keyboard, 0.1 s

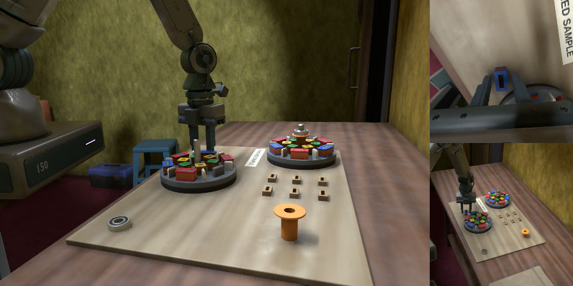R -39 209 733, -1 100 0, 83 0 -56, 35. Camera 1042, -1 25 97, 100 5 0

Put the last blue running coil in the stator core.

> f1
